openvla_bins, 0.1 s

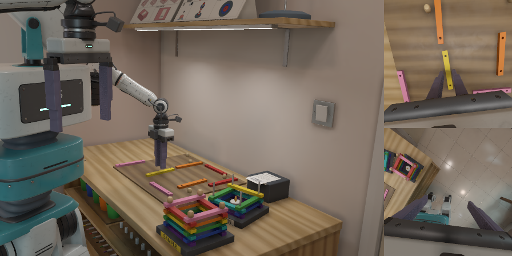R -229 -18 781, -3 97 23, -49 18 -85, 128. L -137 159 1614, -3 97 22, 64 19 -75, 27. Base. Camera 572, 3 -97 -23

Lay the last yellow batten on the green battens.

128 128 128 128 128 128 255 128 133 129 128 128 128 54 128 128 128
